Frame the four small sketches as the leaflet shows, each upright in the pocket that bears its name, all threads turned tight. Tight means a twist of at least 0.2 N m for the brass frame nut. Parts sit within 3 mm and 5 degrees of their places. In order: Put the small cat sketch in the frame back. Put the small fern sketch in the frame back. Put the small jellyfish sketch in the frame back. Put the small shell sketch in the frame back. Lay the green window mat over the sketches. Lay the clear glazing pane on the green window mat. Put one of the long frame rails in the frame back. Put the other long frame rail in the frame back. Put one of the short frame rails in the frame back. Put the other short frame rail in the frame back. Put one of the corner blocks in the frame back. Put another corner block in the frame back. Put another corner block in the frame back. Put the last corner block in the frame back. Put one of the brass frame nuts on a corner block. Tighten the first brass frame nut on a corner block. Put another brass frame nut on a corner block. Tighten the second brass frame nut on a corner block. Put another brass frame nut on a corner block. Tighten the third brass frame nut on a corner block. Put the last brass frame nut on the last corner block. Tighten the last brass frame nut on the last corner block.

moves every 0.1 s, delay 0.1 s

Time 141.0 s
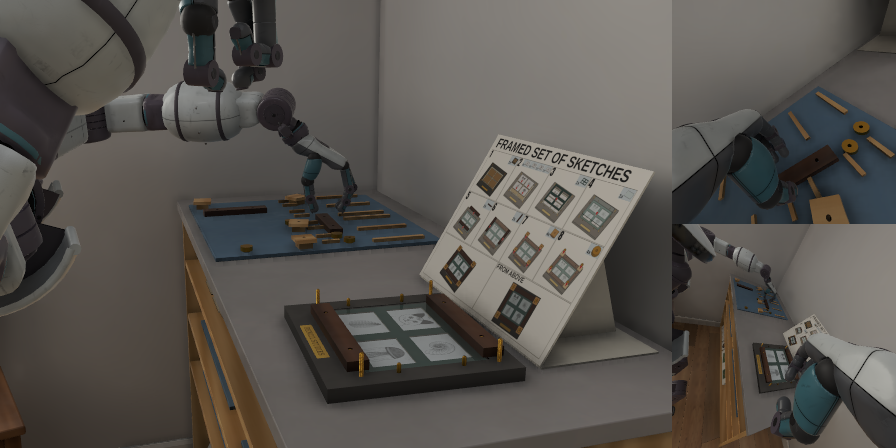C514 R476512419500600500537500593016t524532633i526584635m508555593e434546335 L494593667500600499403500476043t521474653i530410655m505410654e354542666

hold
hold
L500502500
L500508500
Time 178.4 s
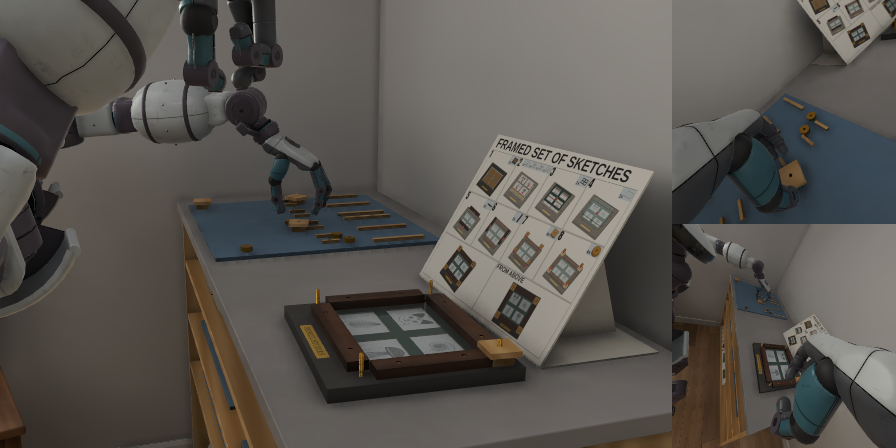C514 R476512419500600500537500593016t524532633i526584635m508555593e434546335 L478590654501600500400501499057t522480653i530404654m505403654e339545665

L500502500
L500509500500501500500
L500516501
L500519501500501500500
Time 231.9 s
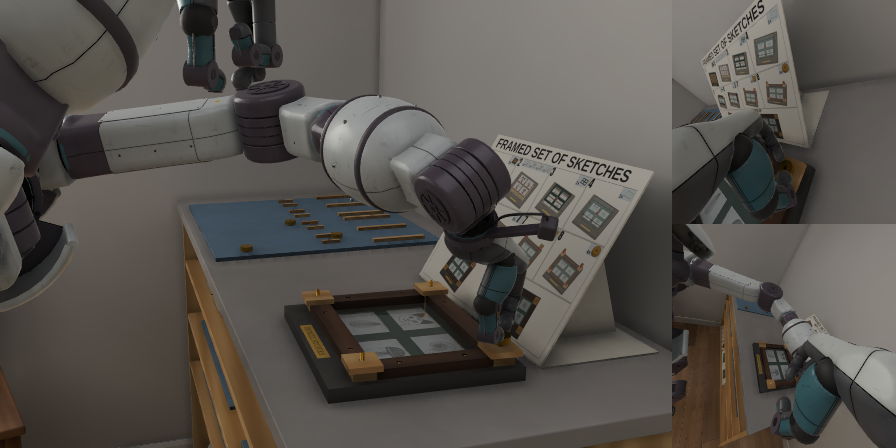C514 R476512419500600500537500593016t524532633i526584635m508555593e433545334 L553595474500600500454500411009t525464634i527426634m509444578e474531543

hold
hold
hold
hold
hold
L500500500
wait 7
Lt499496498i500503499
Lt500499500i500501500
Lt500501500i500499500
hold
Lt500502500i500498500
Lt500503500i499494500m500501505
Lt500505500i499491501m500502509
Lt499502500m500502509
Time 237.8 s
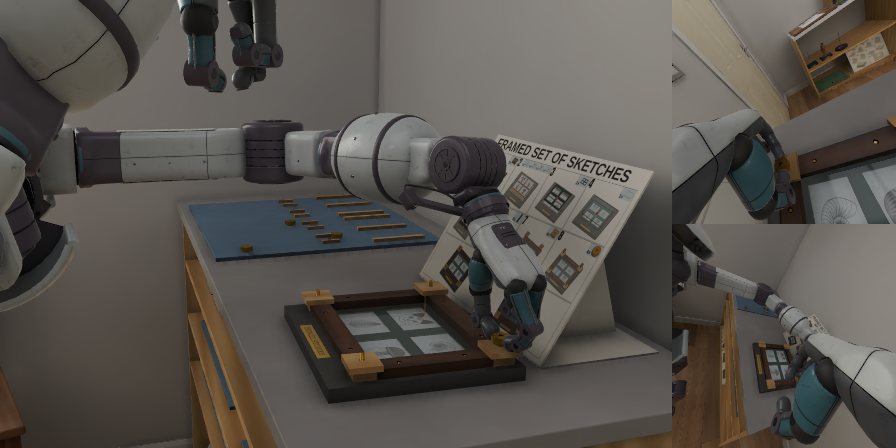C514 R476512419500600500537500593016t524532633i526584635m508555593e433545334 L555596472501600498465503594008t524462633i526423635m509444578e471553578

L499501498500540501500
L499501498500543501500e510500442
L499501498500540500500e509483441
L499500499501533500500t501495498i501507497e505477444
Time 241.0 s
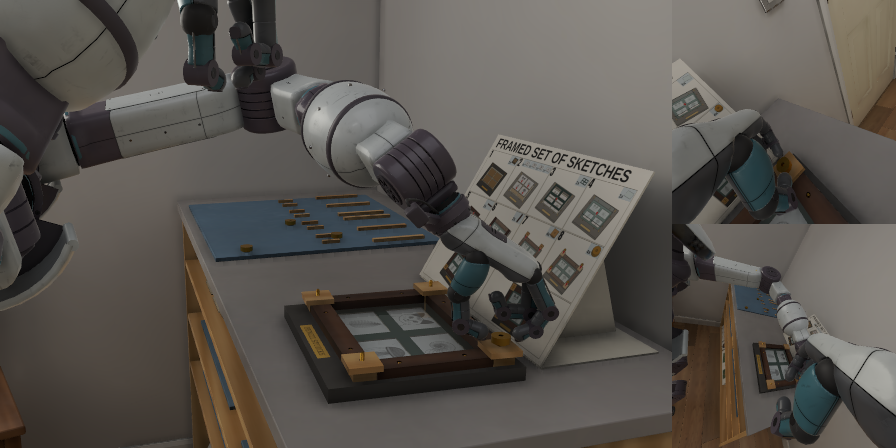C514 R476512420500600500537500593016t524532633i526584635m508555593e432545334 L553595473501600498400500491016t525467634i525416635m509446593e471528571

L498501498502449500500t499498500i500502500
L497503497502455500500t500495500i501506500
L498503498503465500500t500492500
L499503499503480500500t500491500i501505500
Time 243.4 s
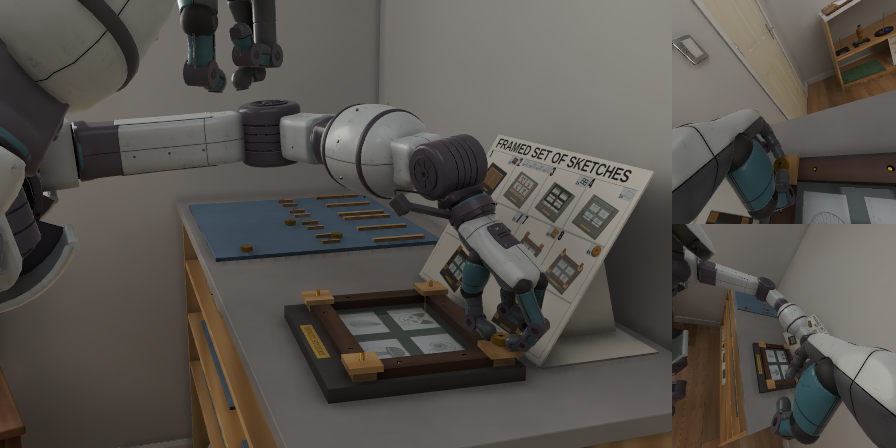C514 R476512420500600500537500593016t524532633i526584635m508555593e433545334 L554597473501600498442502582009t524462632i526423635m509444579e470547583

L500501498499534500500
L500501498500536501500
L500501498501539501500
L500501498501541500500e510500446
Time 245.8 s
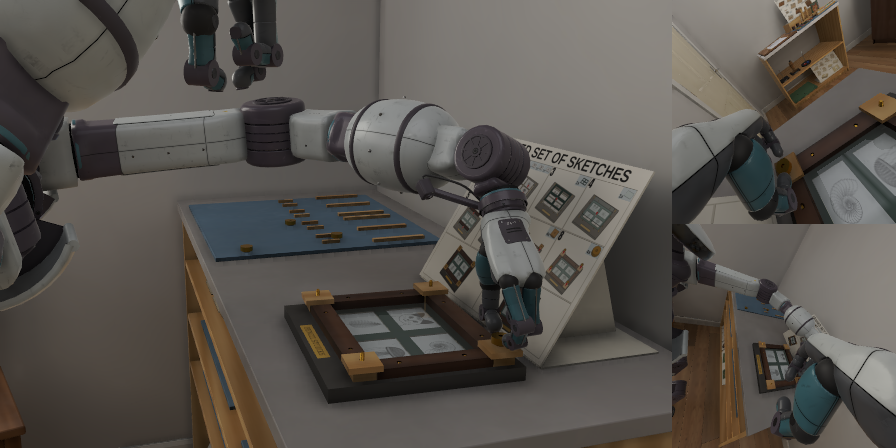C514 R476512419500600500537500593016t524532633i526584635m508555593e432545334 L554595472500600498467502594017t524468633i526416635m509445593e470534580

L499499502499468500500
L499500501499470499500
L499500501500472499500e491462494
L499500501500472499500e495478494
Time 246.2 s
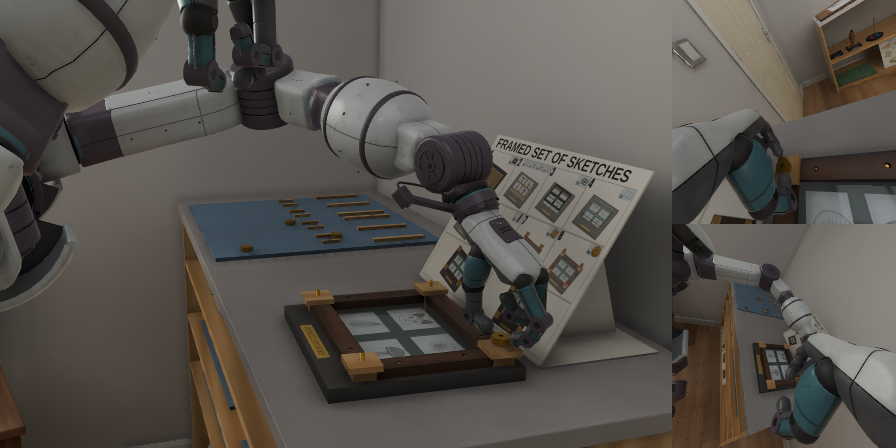C514 R476512419500600500537500593016t524532633i526584635m508555593e432545334 L554595473500600498428502569017t524468633i526416635m509445593e466516579

L499501501500470499500e499491494
L499501500500468499500e503503493
L499500500501467500500e506513491
L499501500501461500500e511529487
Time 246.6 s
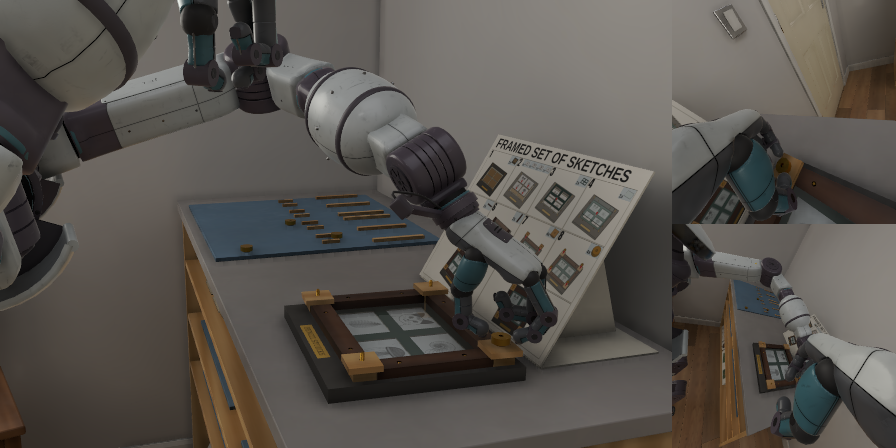C514 R476512419500600500537500593016t524532633i526584635m508555593e432545334 L553595473501600498405501531017t524468633i526416635m509445593e467517577

Re500500500 L499500499501454499500e515541477
L498501499502450499500e515535462
L498501499502448500500e513529451
L498502498502452500500t500497500i500503500
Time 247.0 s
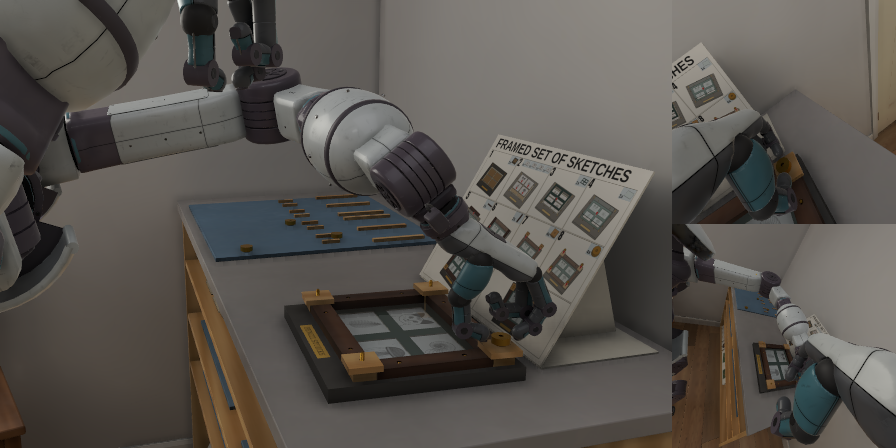C514 R476512420500600500537500593016t524532633i526584635m508555593e432545334 L553595473501600498407500464017t524468633i526416635m509445593e473531564

L497504498503459500500t500493500i500507500
L499503499503472500500t500490500i501510500
L499503499502487500500t500501500i500500499
Lt501500499i501501498m500500498
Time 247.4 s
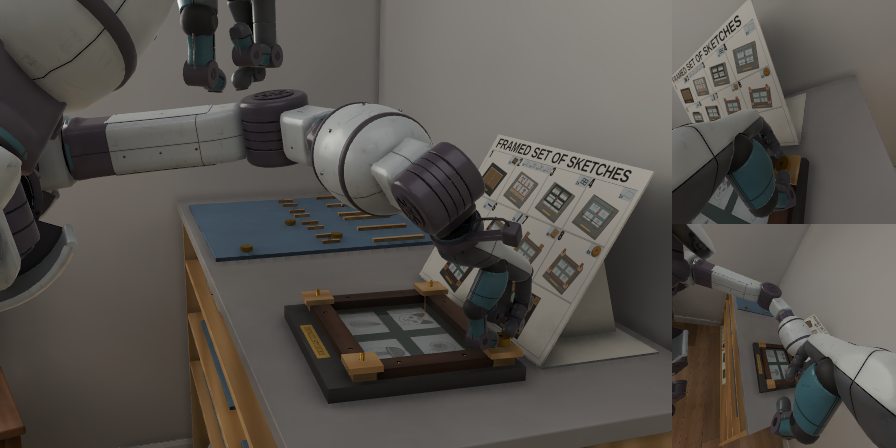C514 R476512419500600500537500593016t524532633i526584635m508555593e432545334 L553597473501600499436500423009t524462633i526421636m509445593e475536550

Lt501497498i501504497m500501496
L500501500t501495497i501506497
Lt501494498i501508498m500500496
Lm500500496
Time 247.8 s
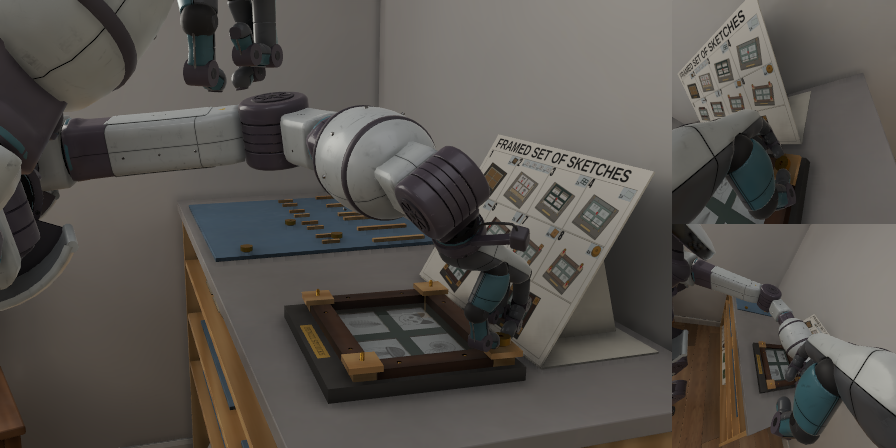C514 R476512419500600500537500593016t524532633i526584635m509555593e432545334 L552597473501600500437501422008t524462632i526421634m509446589e475536549

L500500500500508500500m500500496
L501500500500521500500t500494498m500500496
L501500500500535501500m500500496e497504541
L502501500500547501500m500500496e495514553
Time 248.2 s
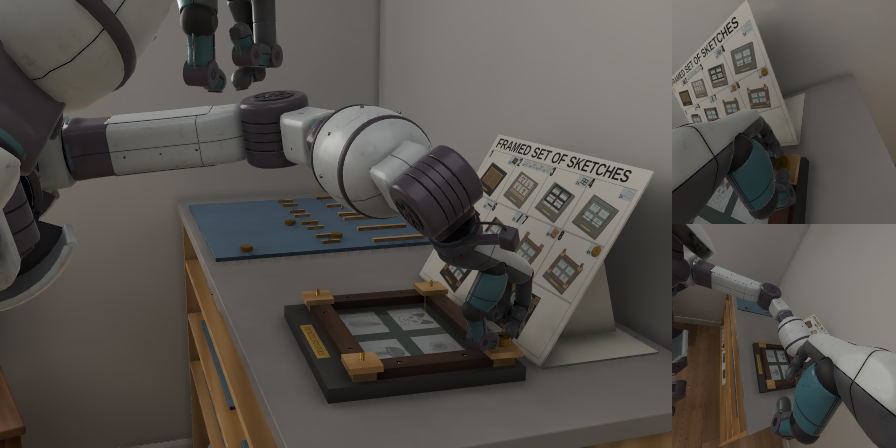C514 R476512419500600500537500593016t524532633i526584635m508555593e432545334 L553597473501600501422501437008t524462632i526421635m509446584e474536558

L502501501499552500500
L501501500498552500500t502494498m500499497
L501501500498548500500e490506543
L501501499498542500500e491488530
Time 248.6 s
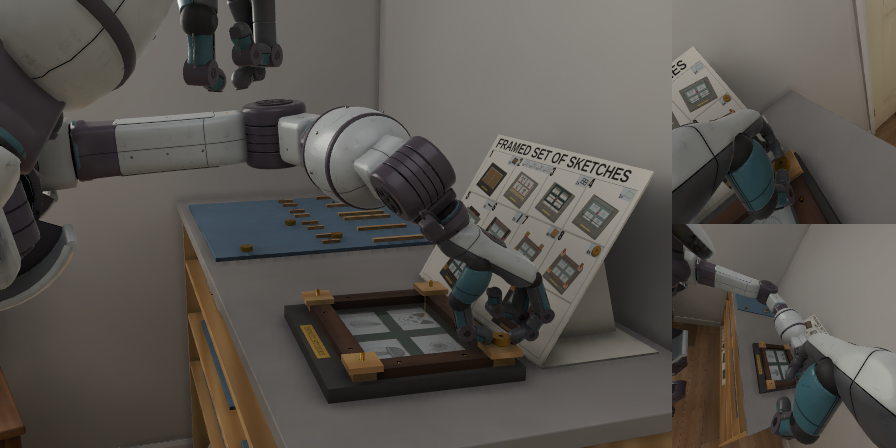C514 R476512420500600500537500593016t524532633i526584635m508555593e432545334 L553597473501600500400501507008t523462632i526421635m509445580e471541579

L501500498498538500500e492478520
L501500498498536501500e495490513
L501500499499534501500e498502507
L501501499499532501500t501493498i501508497m500499500
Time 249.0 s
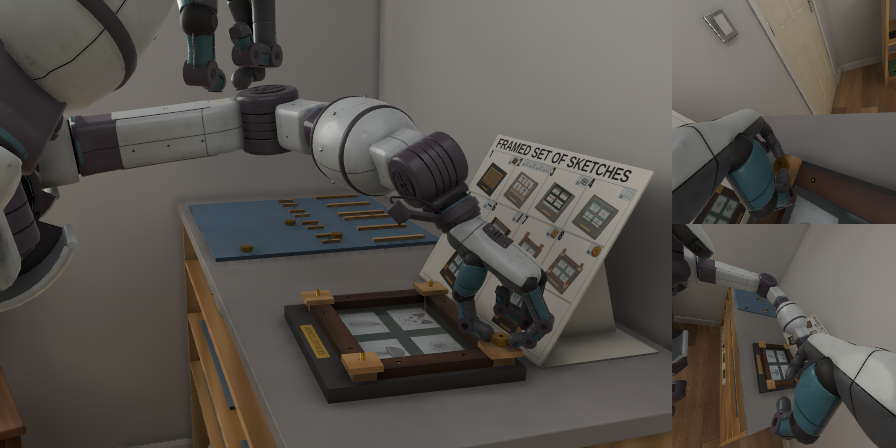C514 R476512419500600500537500593016t524532633i526584635m508555593e432545334 L554597473501600499420502559008t524462632i526422635m509445579e469536584

L501500499499532500500
L501501499499533500500
L500501498499534501500e506529483
L500501498500535501500
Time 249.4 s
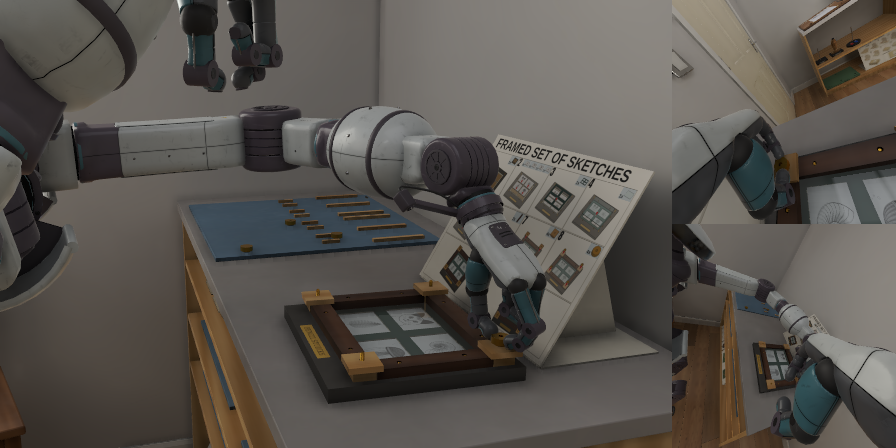C514 R476512420500600500537500593016t524532633i526584635m508555593e432545334 L554596473501600497457503590009t524462633i526422635m509444579e471548581

L500501498501537500500
L500501498501541500500
L500501498501542501500e510499440
L500501497501539501500e507484437
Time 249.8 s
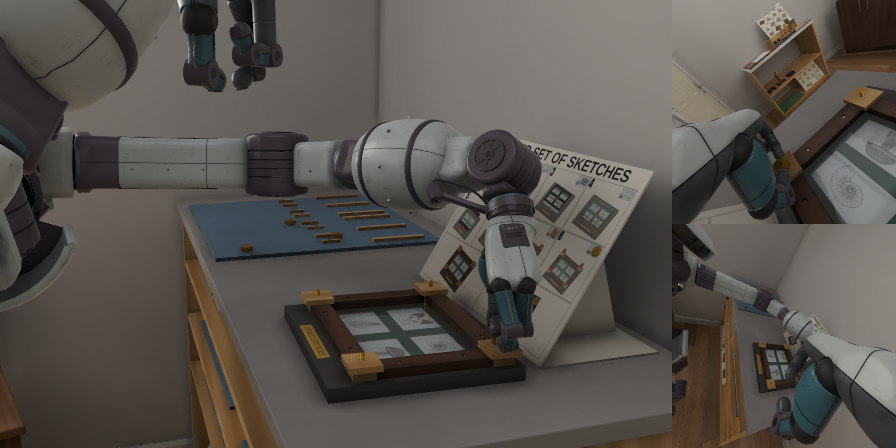C514 R476512420500600500537500593016t524532633i526584635m508555593e432545334 L555597472501600496513504599009t524462633i526423635m509444579e474554563

L500500498502532500500t501495498i501505498
L499500498502518500500t500498500i500501500
L499500499502506501500t499500500i500499500
Lt499500500
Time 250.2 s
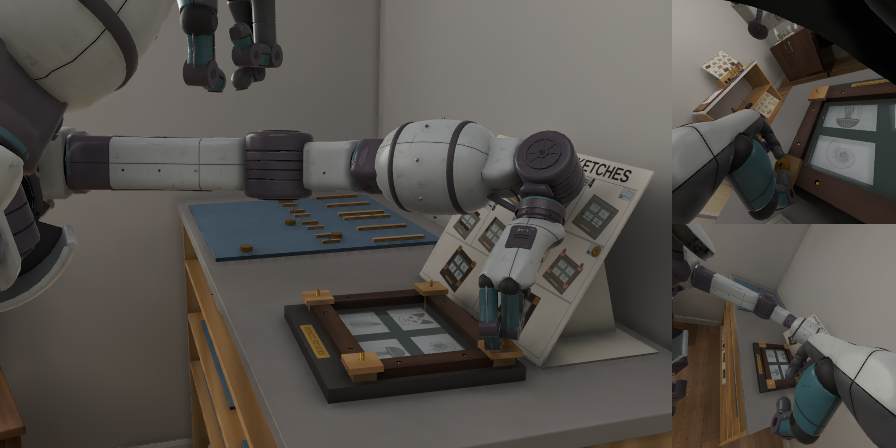C514 R476512419500600500537500593016t524532633i526584635m508555593e432545334 L555597471500600496548504588010t524464633i526423635m509444579e476550547

L500500500502500500500i500499500
Lt500501500i500499500
Lt500504501i500496500
Lt500505501
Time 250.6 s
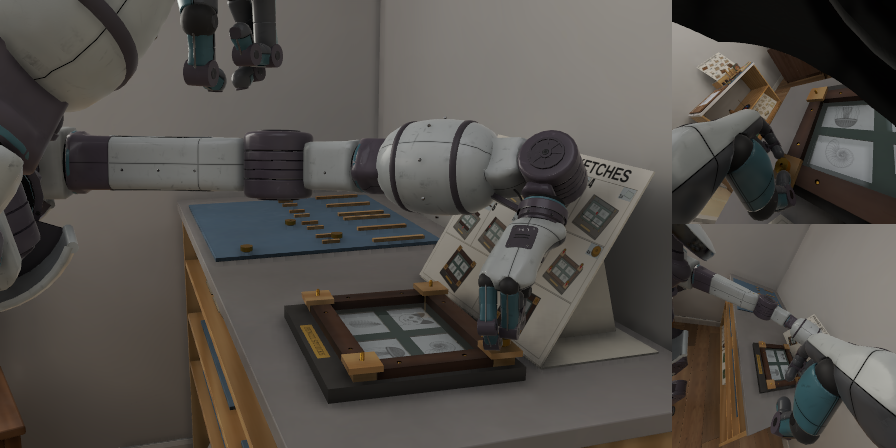C514 R476512419500600500537500593016t524532633i526584635m508555593e432545334 L555596471499600496549504587012t524465633i526421635m509444579e476550546

Lt499504500
Lt500501499i500498500m500501502
L500500501501497500500t500499499i499499500m500501507
L500499501500485500500i499499500m500502509
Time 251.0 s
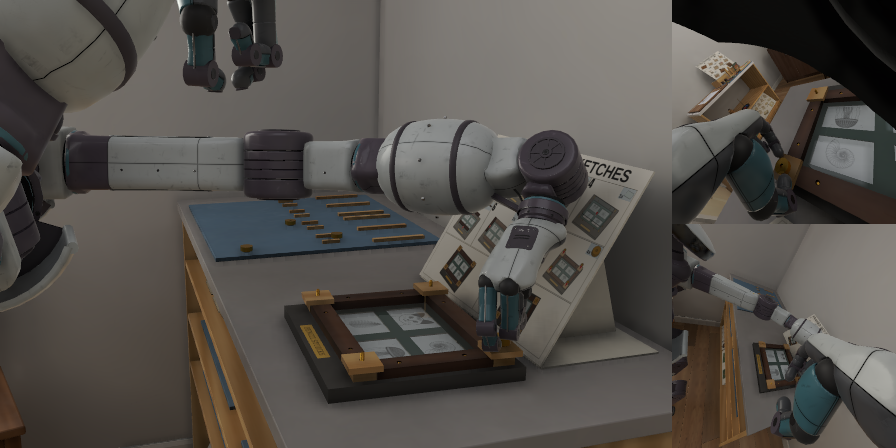C514 R476512419500600500537500593016t524532633i526584635m508555593e432545334 L554596471499600497548503588018t524469633i526417635m509445580e476550547

L501498502500472500500m500501509e497501552
L501496503500463500500m500500507e493490562
L499496502499458500500e491482562
L498497502498459499500e490479554
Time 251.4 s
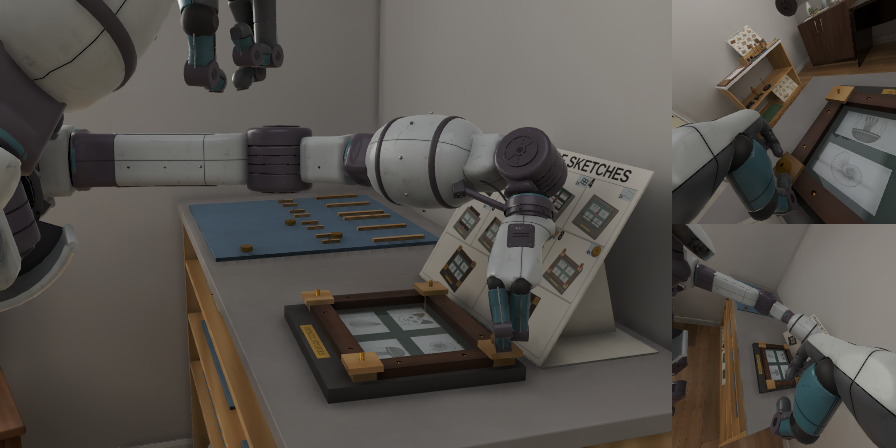C514 R476512420500600500537500593016t524532633i526584635m508555593e432545334 L555595472499600499507501600017t524468633i526416635m509446591e473546570

L499499502498462499500m500500501
L500499501498464499500e490466528
L499500501499466499500
L499499501499468499500
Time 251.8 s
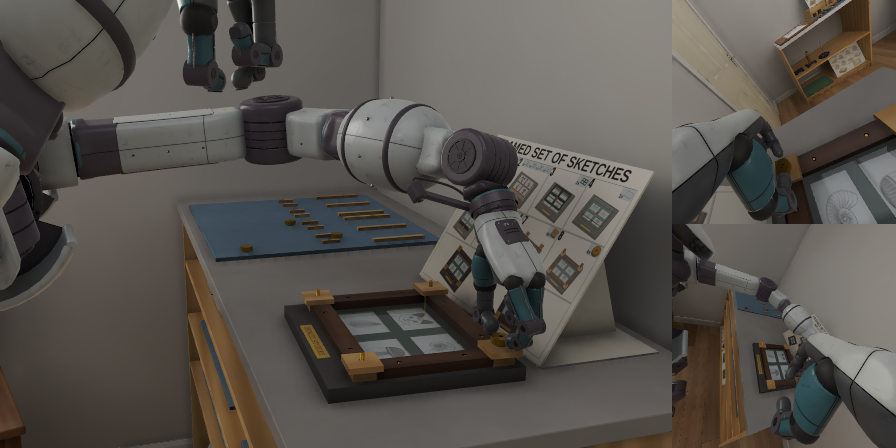C514 R476512419500600500537500593016t524532633i526584635m508555593e432545334 L554595472500600498453501588017t524468633i526416635m509446593e469532582

L498499501499469499500e491452498
Re502501501 L499499501500469499500e492458493
L499500501500469499500e497478491
L499502500500469500500e501497493
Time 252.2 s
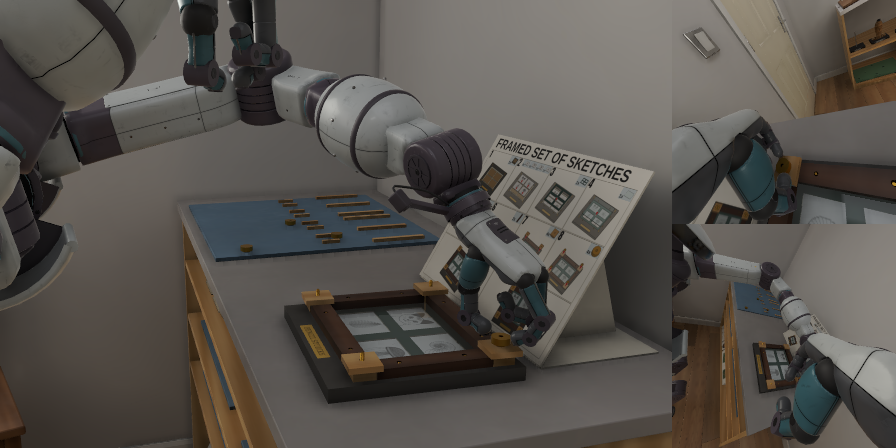C514 R475512419500600500537500593016t524532633i526584635m508555593e433545334 L554595473500600498418501557017t524468633i526416635m509446593e467517580

L500500501500468500500e505509492
L499500500501464499500e509523489
L498500500502457499500e513534478
L498501499502451500500e513525464
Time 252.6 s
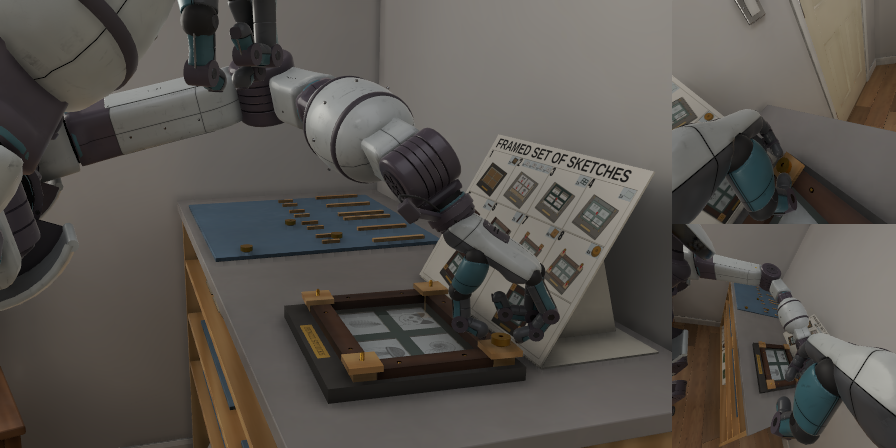C514 R476512420500600500537500593016t524532633i526584635m509555593e432545334 L553596473500600498400501510017t524468633i526416635m509446593e470526575

L499501498502449500500e512520453
L498501497502451499500t500498500i500502500
L498502498502457500500t501494500i501505500
L498503499503467500500t500491500i501509500
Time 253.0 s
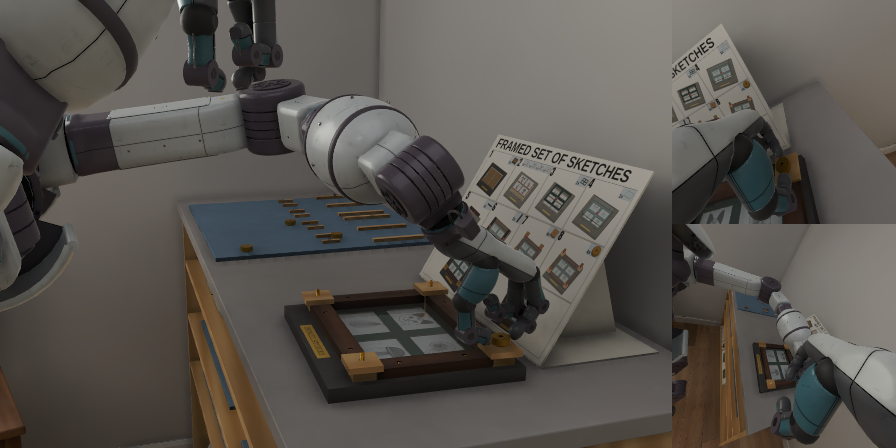C514 R476512419500600500537500593016t524532633i526584635m508555593e432545334 L553596473501600498419499441015t524467633i526417635m509446593e474533556

L499503500503483500500t500491500i500505500
L499502499502495500500t500502499i500500499
L499502500t501500498i500503497m500500497
Lt501497497i501507496m500501496
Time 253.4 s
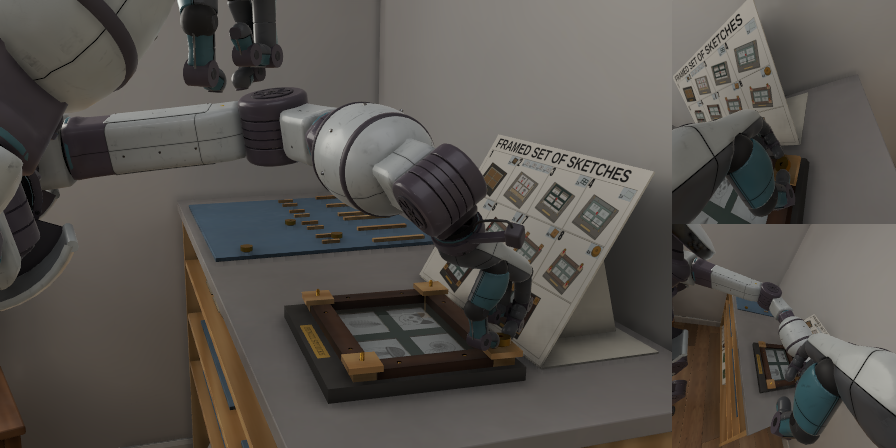C514 R476512419500600500537500593016t524532633i526584635m508555593e432545334 L553597473501600500434500425010t524463633i526420635m509446593e475535551

hold
Lt501496499i501506499m500500496
L500500499500504500500m500500496
L500500499500517500500t501495499i501507498m500500496
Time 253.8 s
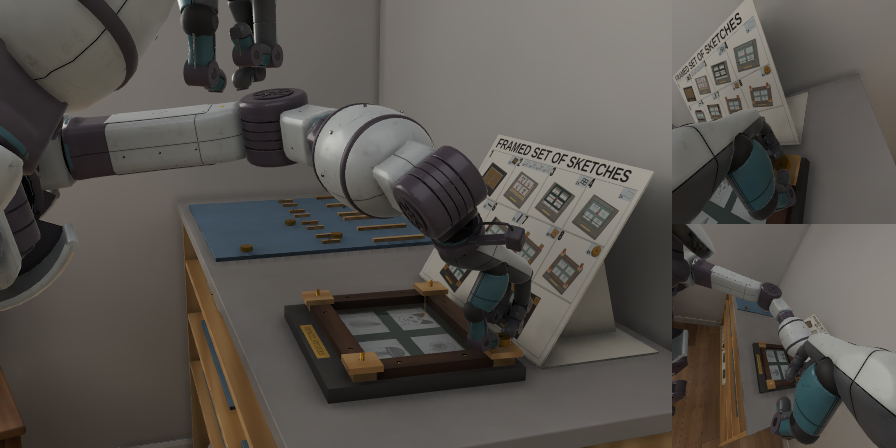C514 R476512419500600500537500593016t524532633i526584635m508555593e432545334 L553597473501600500434501425009t524463632i526421634m509446587e475534551

L501501500500531500500m500500496e499510535
L501501501500544500500t501494498m500500496
L502501500499551500500m500500496
L501501499499553500500m500499497e491508551
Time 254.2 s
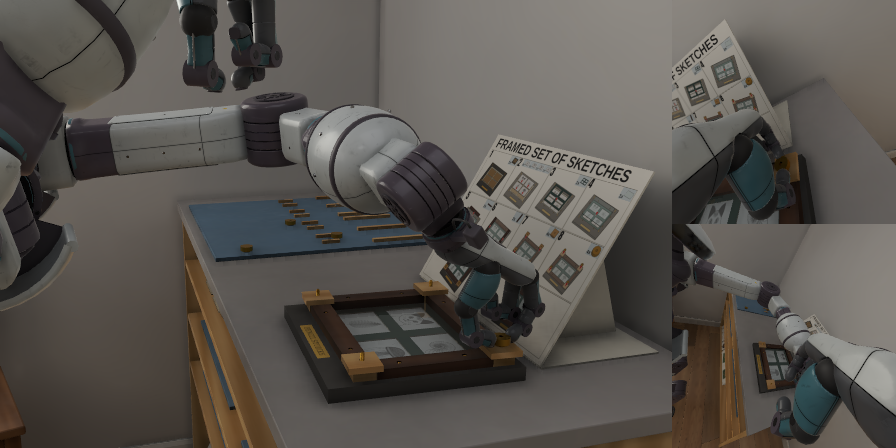C514 R476512420500600500537500593016t524532633i526584635m508555593e432545334 L553597473501600501406501467008t524462632i526421635m509446582e473538569

L501501499499551500500m500499498
L501501499499544500500t501495499m500498498e491496532
L501501499498538500500e493480519
L501500498498536501500e494484513
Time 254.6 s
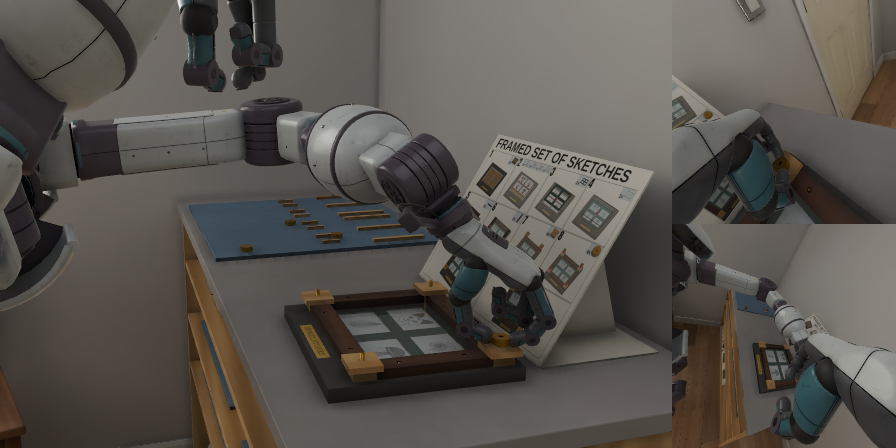C514 R476512420500600500537500593016t524532633i526584635m508555593e432545334 L554597473502600500406501535009t524462632i526421635m509444579e469535582

L501500499498534501500
L501501499498533500500
L501501499499532500500t501493498i501508497e503529499
L501501499499532501500e505523490
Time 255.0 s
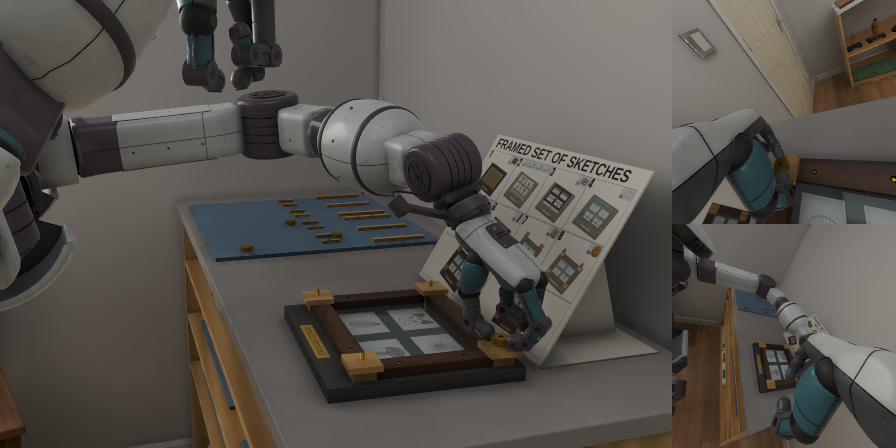C514 R476512419500600500537500593016t524532633i526584635m508555593e432545334 L554597473501600498435502576009t524462632i526422635m509444578e469542584

L501501498500534501500
L501501498500534500500e508523475
L501501498500535501500
L501501498500539501500
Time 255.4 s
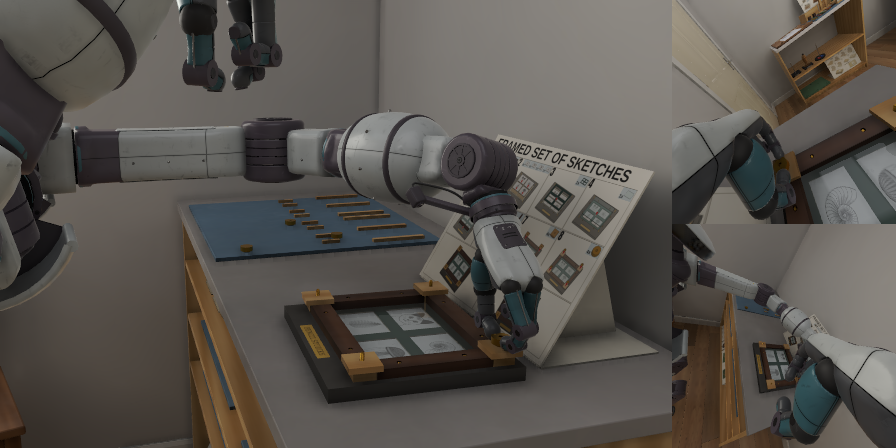C514 R476512420500600500537500593016t524532633i526584635m508555593e432545334 L554597472501600497480503598009t525462632i526423635m509444578e472551575

L500501498501543501500e510505441
L500501497501541501500e508489434
L500500498501536501500
L499499498502524500500t500497499i500503499
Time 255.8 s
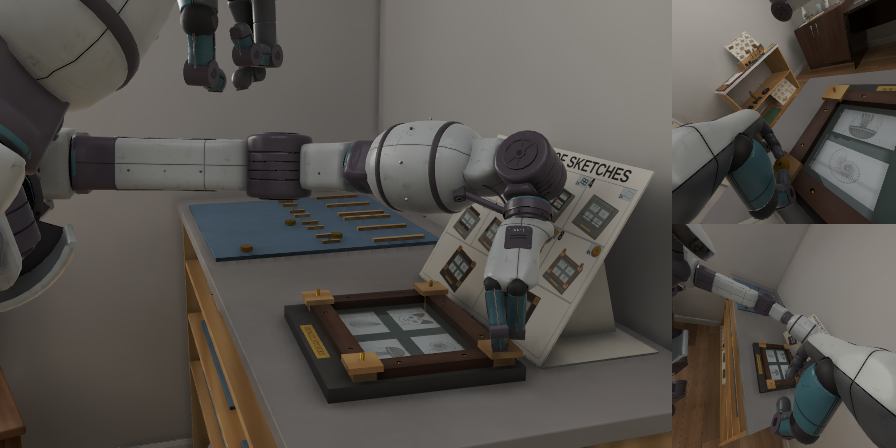C514 R476512419500600500537500593016t524532633i526584635m508555593e433545334 L555597472500600496538504592009t525462633i526423634m509444578e476551550

L499499499502510500500t499500500i500499500
Lt500500499
Lt500500499i500498500
hold
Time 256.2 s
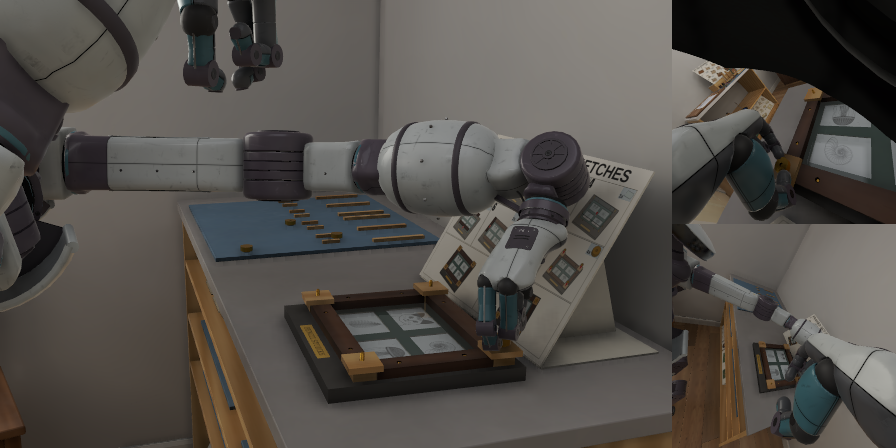C514 R476512420500600500537500593016t524532633i526584635m508555593e432545334 L555597472499600496552503585011t525464633i526422635m509444578e476550544

Lt500502500i500498500
Lt500504500i499496500
Lt500504501
Lt500503500i500498500
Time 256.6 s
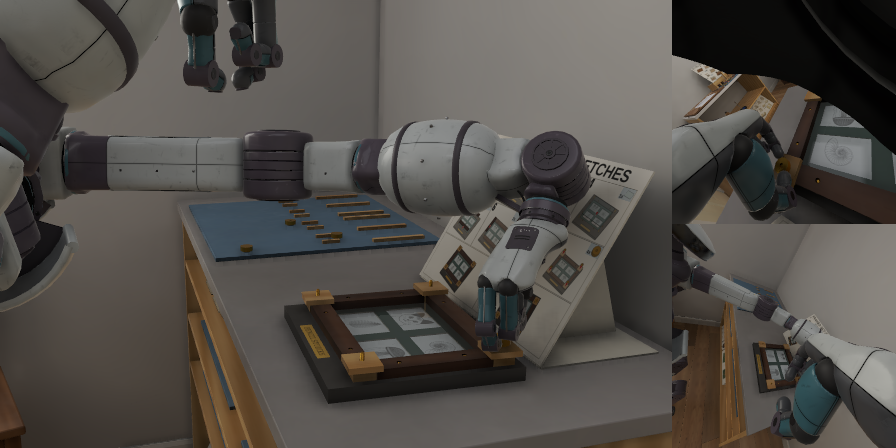C514 R476512419500600500537500593016t524532633i526584635m508555593e432545334 L554597471499600497552503586016t525467633i526418635m509444578e476550544

Lt499500500i500499500m500501506
L501500500500491500500t500499500i500499500m500502509e500497519
L501498501500477500500m500502509
L500496504500466500500m500500507
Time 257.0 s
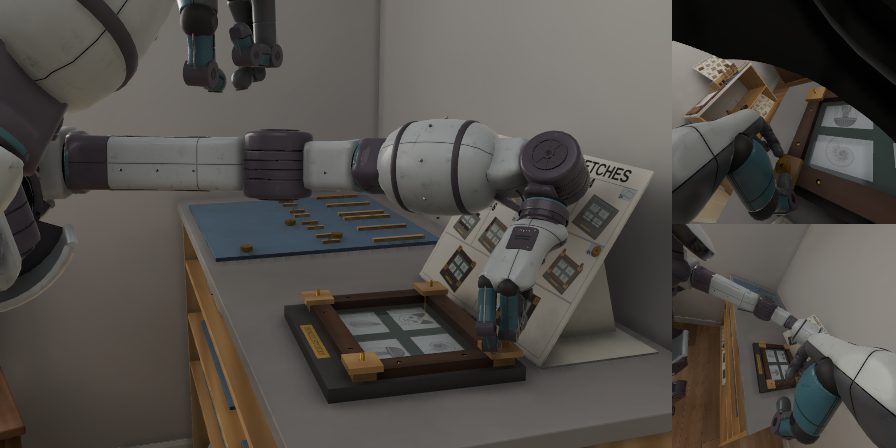C514 R476512419500600500537500593016t524532633i526584635m508555593e432545334 L555597471499600498543502590017t524468633i526417635m509446586e476549552

L500496504499459500500m500500505e492490568
L500496503498457500500m500499504e489479562
L499497502498459499500m500500502e489473549
L498499501498462499500
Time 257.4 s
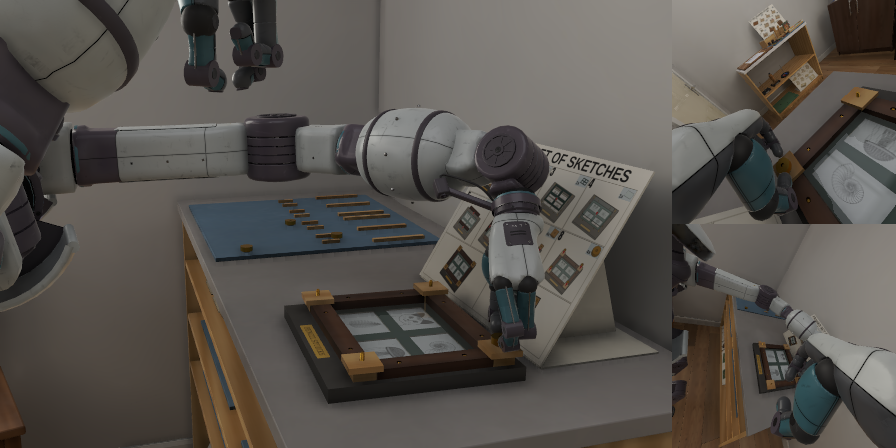C514 R476512420500600500537500593016t524532633i526584635m508555593e432545334 L555595472499600499486501599017t525468633i526416635m509446592e472541576

L499500501498465499500
L499500501499468499500e490458513
L499499501499470499500e491451501
L499499501499471499500
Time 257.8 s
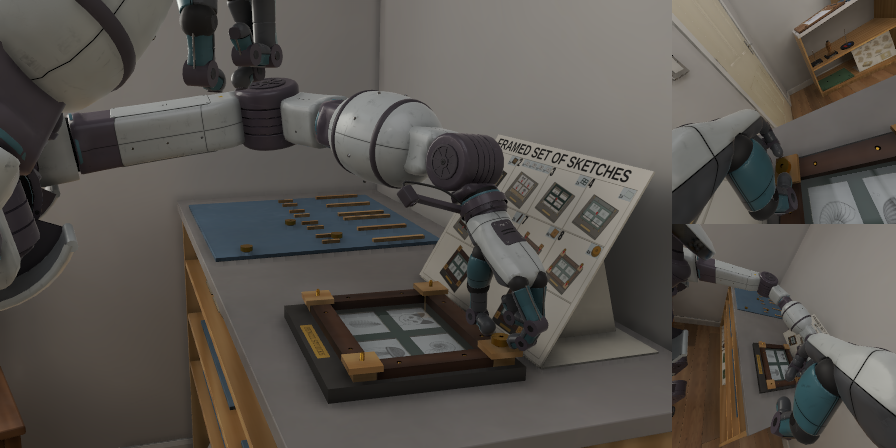C514 R476512420500600500537500593016t524532633i526584635m508555593e432545334 L554596472500600498440501580016t525468633i526416635m509446592e468524581

L499499501500470499500e494469493
L499500501500470500500e498489495
L499500501500470500500e502501494
L500500501500468499500e505512494
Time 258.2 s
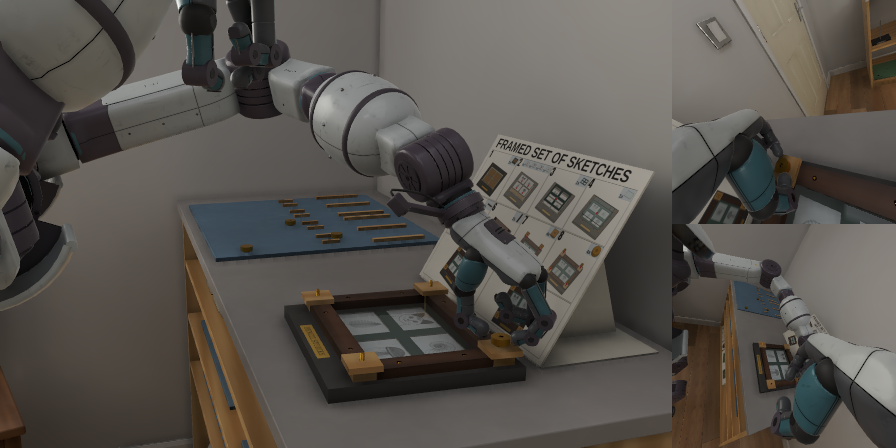C514 R475512419500600500537500593016t524532633i526584635m508555593e432545334 L553596473500600498411501546016t525468633i526416635m509446592e467517579

L499500500501461499500e511528488
L498501499501453500500e515542476
L498501498501449500500e514530462
L499502499502449499500t500499500e513524451
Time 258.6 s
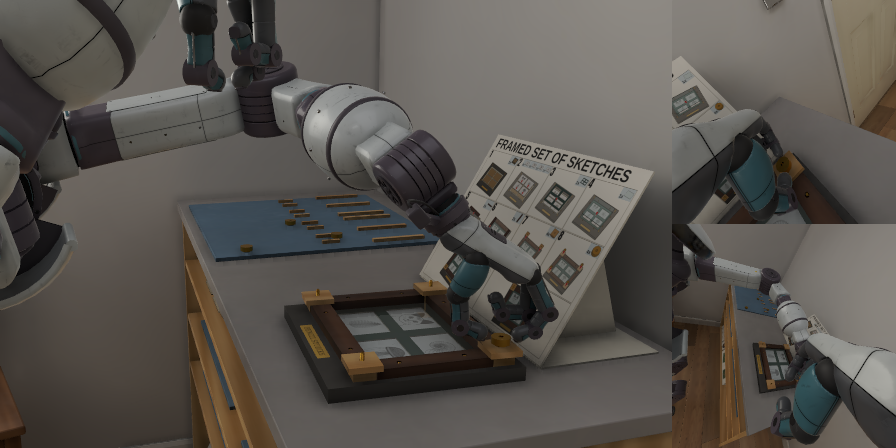C514 R475512420500600500537500593016t524532633i526584635m508555593e432545334 L553596473500600497401500487016t525468633i526416635m509446592e472530570

L499501499503455499500t499496500i500504500
L498503499503463500500t500492500i501507501
L498502499502477500500t500493500
L499502499502491500500t500500499i500500499
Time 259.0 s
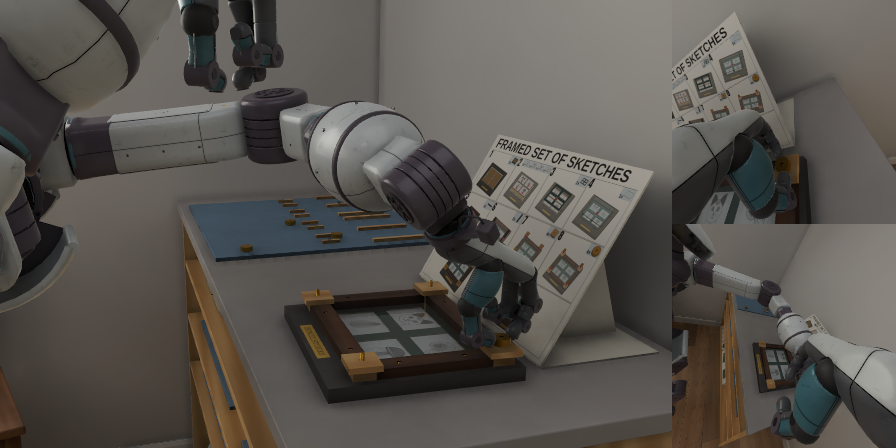C514 R476512419500600500537500593016t524532633i526584635m508555593e432545334 L553597473501600499426500433010t524463633i526420636m509446592e475536554

L500502500t500499498i500503497m500500497
Lt501495497i501506496m500501496
Lt501495498m500500496
Lt501494498i501507498m500500496
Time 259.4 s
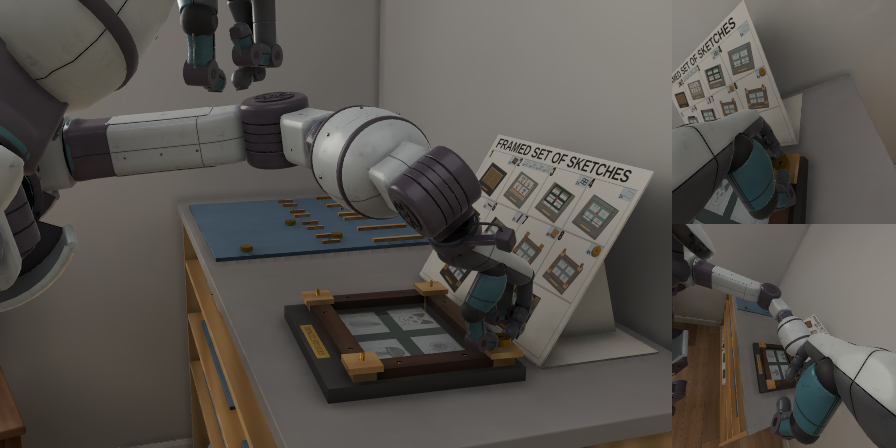C514 R476512419500600500537500593016t524532633i526584635m508555593e432545334 L553598473501600500429501430008t524462632i526421634m509446589e475536553

Lt501495499i501505499m500500496
L500499500500511500500t500499500i500502500m500500496
L501499500500524500500m500500496
L501500501499538500500i500503499m500500496e497514543
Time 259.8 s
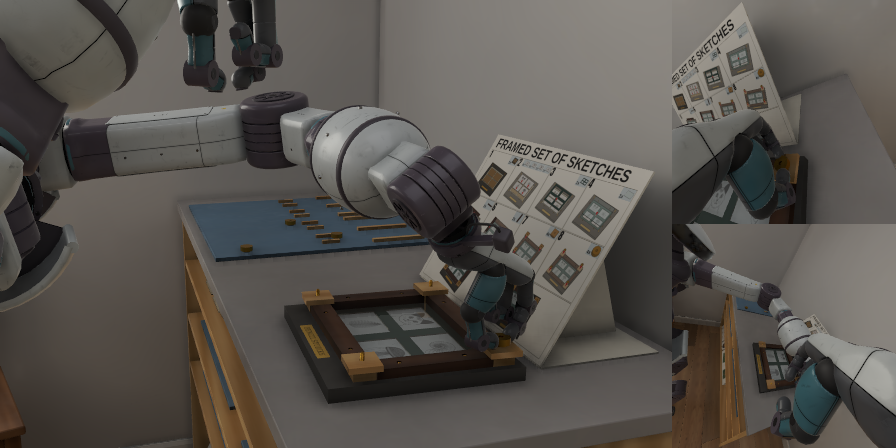C514 R476512419500600500537500593016t524532633i526584635m508555593e432545334 L553597473501600501421501439009t524462632i526421635m509446584e474536558

L502500501499548500500t500498500m500500496
L502501501499552500500t500496499i501505498m500499497
L502501500499551500500t500495499i501506498e490509545
L501501500498546500500t501494499i501506498m500499499e490491535
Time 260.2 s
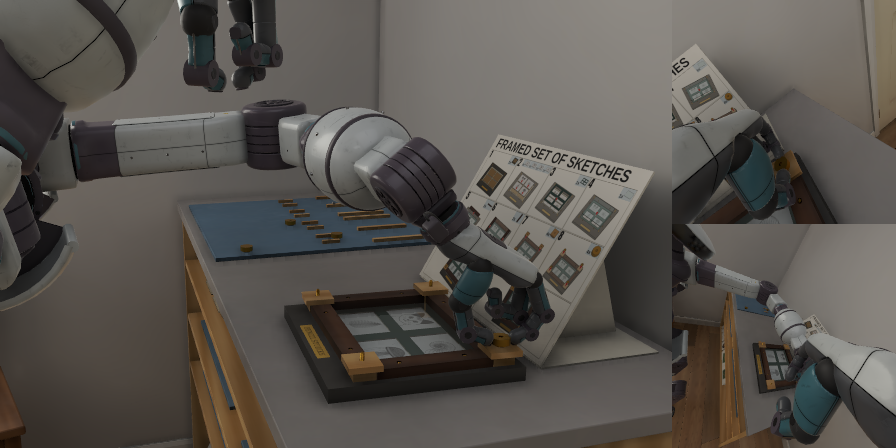C514 R476512420500600500537500593016t524532633i526584635m508555593e432545334 L553597473501600501400501504008t524462632i526421635m509445580e471541578

L501500500498540500500t501494498i501507497m500499499e491478524
L501500500498536501500t501493498e494488515
L501500499498534501500e498503508
L502500499498533501500i501508497
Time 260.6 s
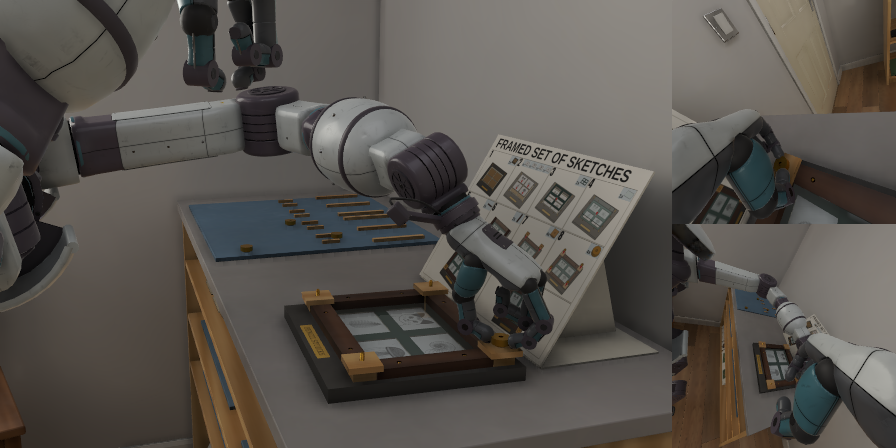C514 R476512419500600500537500593016t524532633i526584635m508555593e432545334 L554597473501600499419502559008t524461632i526422635m509444579e469536585

L501500499499532501500e502526499
L501501498499533501500
L501501498500534501500
L501501498500535501500
